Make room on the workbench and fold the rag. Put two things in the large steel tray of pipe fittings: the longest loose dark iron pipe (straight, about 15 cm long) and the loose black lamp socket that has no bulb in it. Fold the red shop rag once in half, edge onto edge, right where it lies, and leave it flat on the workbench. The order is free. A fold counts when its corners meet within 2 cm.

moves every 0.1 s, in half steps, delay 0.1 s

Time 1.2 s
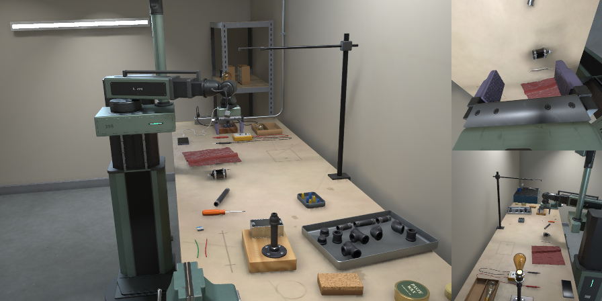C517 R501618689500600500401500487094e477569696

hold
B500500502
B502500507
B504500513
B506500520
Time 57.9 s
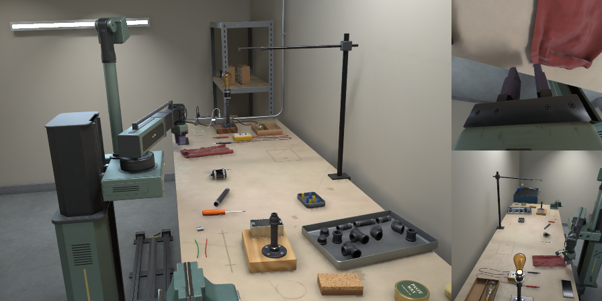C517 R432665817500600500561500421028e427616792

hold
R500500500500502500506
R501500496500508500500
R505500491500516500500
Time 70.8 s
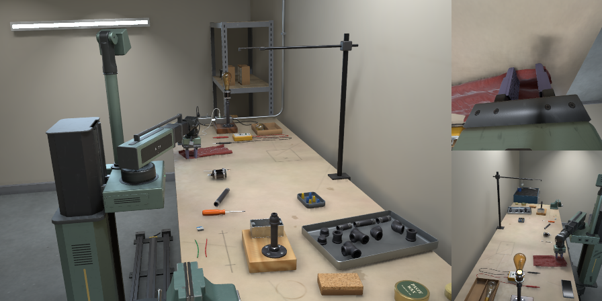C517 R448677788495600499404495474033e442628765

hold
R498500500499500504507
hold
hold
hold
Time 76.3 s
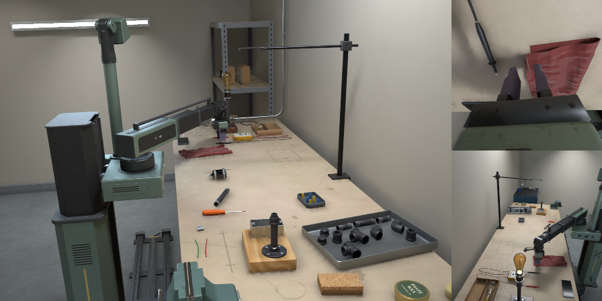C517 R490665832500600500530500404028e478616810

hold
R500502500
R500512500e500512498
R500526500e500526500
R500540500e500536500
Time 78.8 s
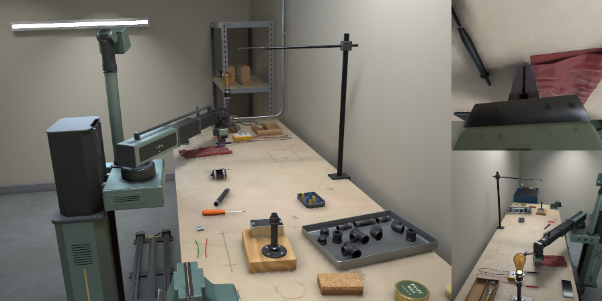C517 R490674832500600500530500405002e478626810

R500470500e500470500
R500476500e500476500
hold
hold
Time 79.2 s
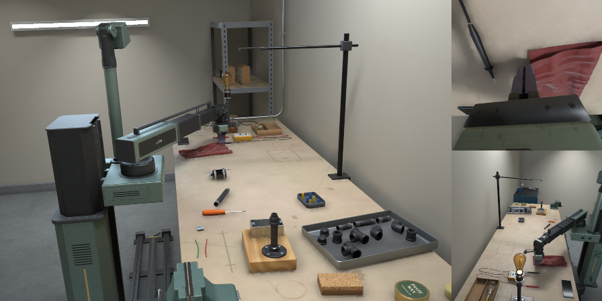C517 R490670832500600500530500405002e478621810

hold
hold
R503500495493500497500
R509500492485500495500
R512498490477502494500
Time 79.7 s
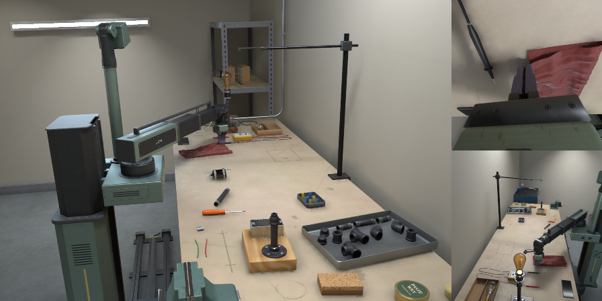C517 R490670831501600496530496405002e479621811

R514494487472502493500
R516492487472500491500
R514490487474498492500
R512490490479500494500
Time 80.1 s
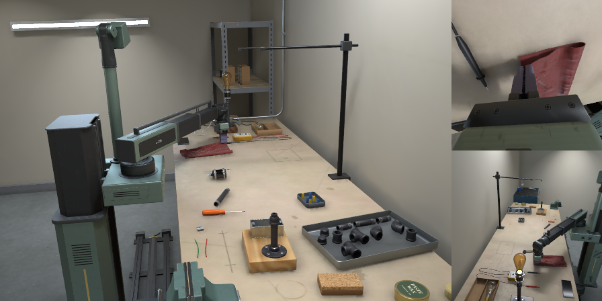C517 R493669829507597477529476407002e479621818

R509492492483500495500
R506494497
R502498500498500498500
hold
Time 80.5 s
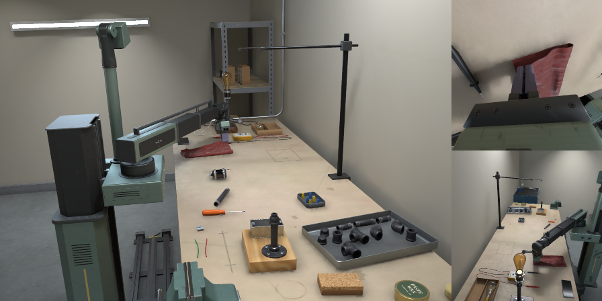C517 R495667827510594468528466410002e479621820

hold
hold
hold
R506500501
R511500502
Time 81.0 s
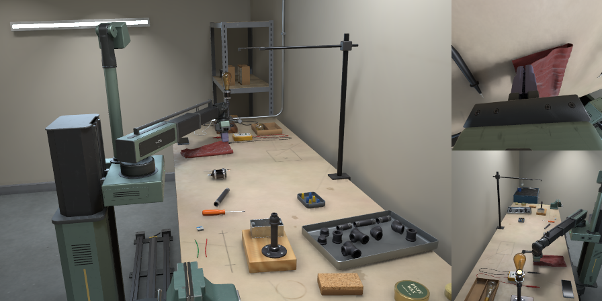C517 R495667827510594468528466410002e479621820

hold
hold
hold
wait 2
R500504500
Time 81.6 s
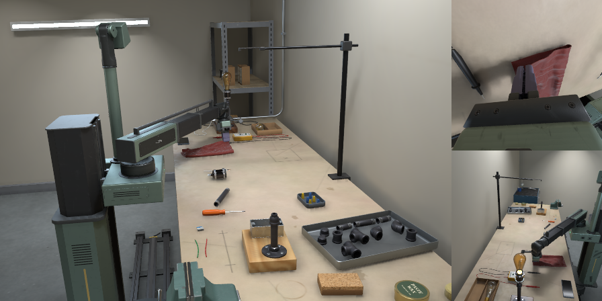C517 R496667828510594468528466410002e481621821

R500516500e500518502
R500530500e500530502
R500534502e500534502
R500526500e500526502
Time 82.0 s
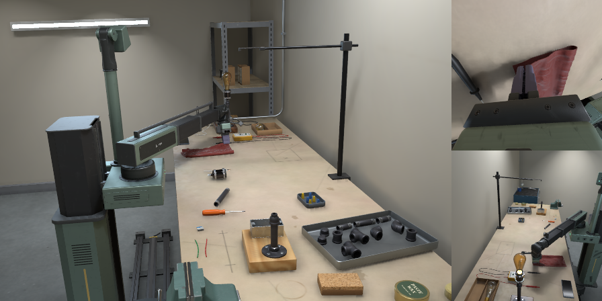C517 R496672828510594468528466410002e481625821

hold
hold
hold
hold
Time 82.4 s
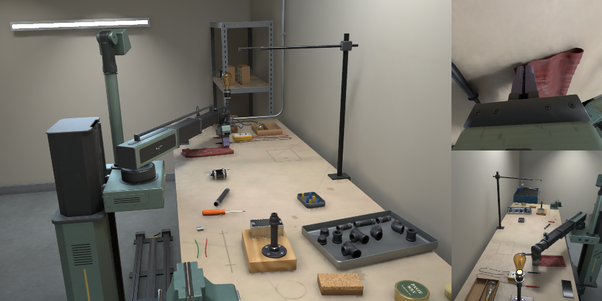C517 R496674828510594468528466410002e481628821

R500500500500500500526
hold
hold
hold
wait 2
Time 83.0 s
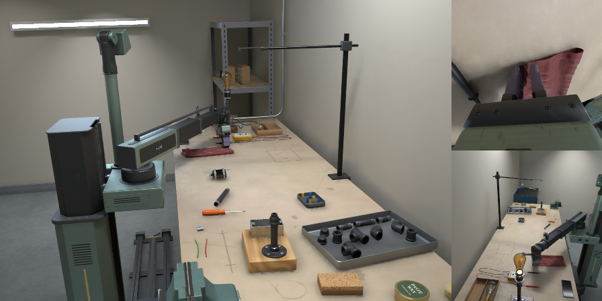C517 R496674828510594468528466410024e481628821

hold
hold
R497504517504500501500
R491506530509500503500
R492506526511500504500
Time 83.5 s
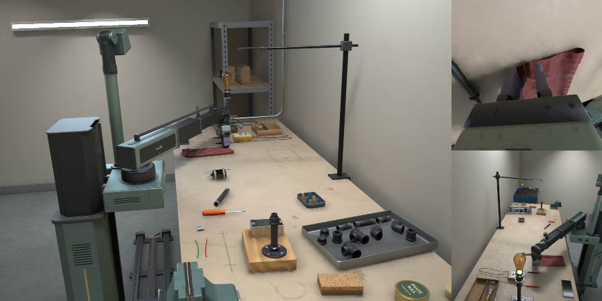C517 R496674830510595470528468409028e480628823

R497504515511500504500
R497506509513500504500
R497508507517500505500
R499508504521500506500
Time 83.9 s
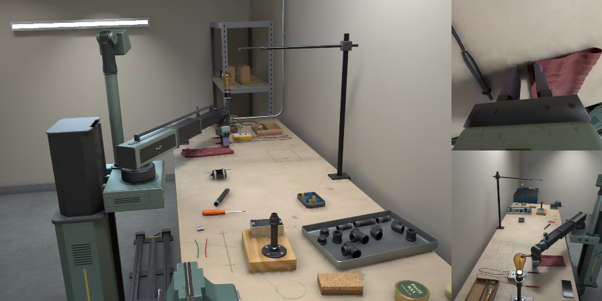C517 R495675833507597477529476407028e481628822

R500506502526500508500
R498504500524500508500
R500502500521500506500
R502500500
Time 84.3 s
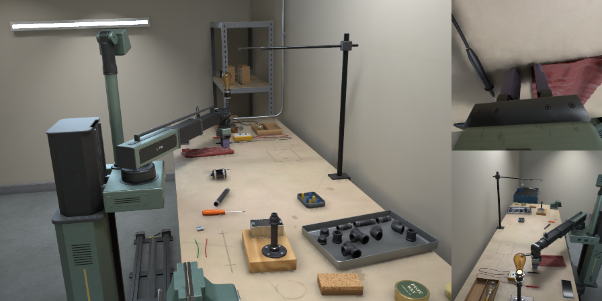C517 R494677834502600494530494405028e482628814

R500500498504500501500
hold
R500500500
R500498502
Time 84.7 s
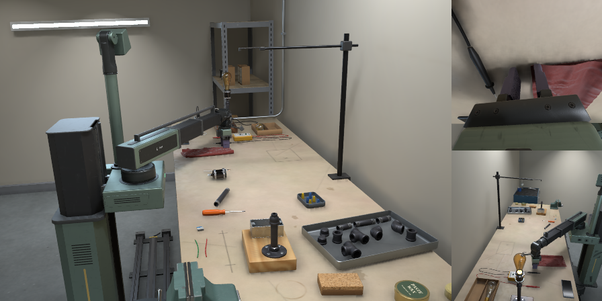C517 R494677834500600500530500405028e483628811

R500490500e500488500
R500474500e498474500
R500458500e500462500
R500452500e500456500
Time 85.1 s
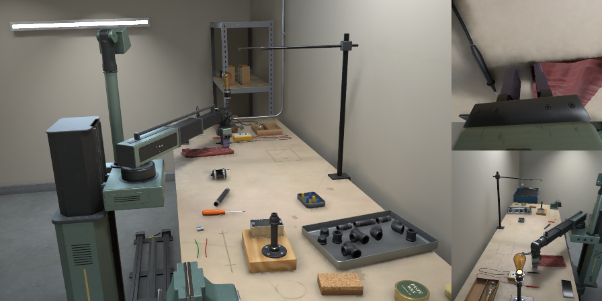C517 R494674834500600500530500405028e483625812

R500456500e498456500
R500468500e498468500
hold
hold
